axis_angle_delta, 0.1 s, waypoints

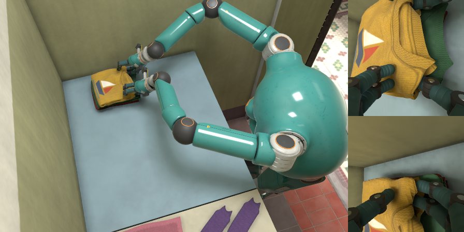R 746 -225 72, 70 -7 -71, -69 -34 -64, 26, tips 0 -25 146, 12 21 147, -12 16 144. L 687 -105 66, 66 -20 -72, -74 -36 -58, 25, tips 0 18 143, 12 -24 146, -12 -24 146. Base. Camera 345 819 1340, 9 -54 -84, -99 -14 -2

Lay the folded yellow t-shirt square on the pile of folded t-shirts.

right position: 0.1 0.0 -0.1; rotation: 0.32 -0.16 -0.93 0.1; gripper: 4.2; thumb: 0.0 -0.4 0.0; index: 0.0 0.5 0.0; middle: 0.0 1.6 0.3
left position: 0.0 0.0 -0.2; rotation: 0.93 -0.07 -0.36 0.2; gripper: 4.3; thumb: 0.0 1.4 0.2; index: 0.0 -0.6 0.0; middle: 0.0 -0.5 0.0
base: 0.0 0.0 0.0
